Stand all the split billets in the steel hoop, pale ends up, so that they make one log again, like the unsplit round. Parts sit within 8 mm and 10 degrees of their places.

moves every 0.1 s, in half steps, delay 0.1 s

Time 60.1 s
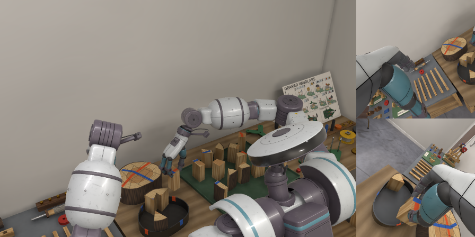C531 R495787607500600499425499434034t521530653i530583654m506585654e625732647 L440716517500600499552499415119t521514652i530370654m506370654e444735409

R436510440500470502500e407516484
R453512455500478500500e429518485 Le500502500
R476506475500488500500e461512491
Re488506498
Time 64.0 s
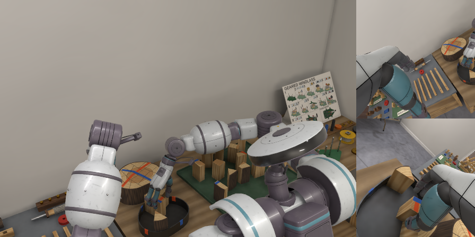C531 R481817597496600500436498423074t521511653i530605655m506605654e605750644 L440715517500600499552499415119t521514652i530370654m506370654e444735408

hold
hold
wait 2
R500482500
R500452500e500470502
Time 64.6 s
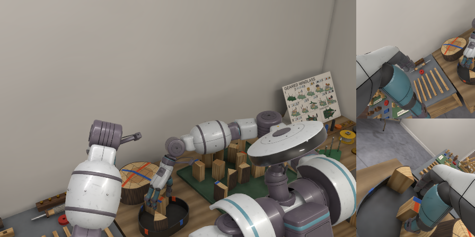C531 R481817597496600500436498423080t521508653i530608655m506608654e605750644 L440715517500600499552499415119t521514652i530370654m506370654e444735408

R512424510e515456505
R538414527500498498500e539456509
R567432548500496498500e569470514
R592466563498496498500e593492516
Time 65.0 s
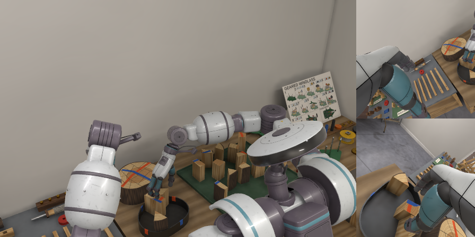C531 R484804599496600501437498423080t521508653i530608655m506608654e609743645 L440715517500600499552499415119t521514652i530370654m506370654e444735408

R604494575498496498500e603506514
R608500580498496498500e608508509
R608502578498494498500e607510503
R607500574e602508498
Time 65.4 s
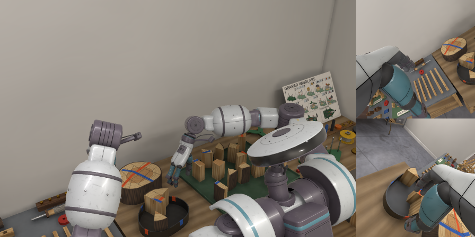C531 R507799615497600500439498421080t521508653i530608655m506608654e629742648 L440715517500600499552499415119t521514652i530370654m506370654e444736409

R607502574500496498500e601506494
R608506576500496498500e595506491
R608502578500494498500e590504488
R606502578499494496500e584504485
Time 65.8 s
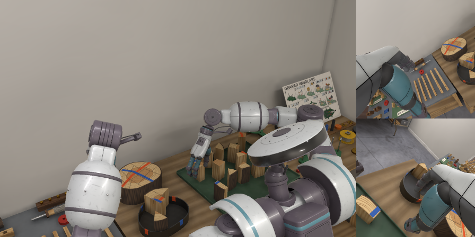C531 R526799629497600500441498419080t521508653i530608655m506608654e651744647 L440715517500600499552499415119t521514652i530370654m506370654e444735408

R606502578499496496500e576502483
R606502578500496498500e575502481
R608502576500496498500e573502478
R608502576501496496500e567500477
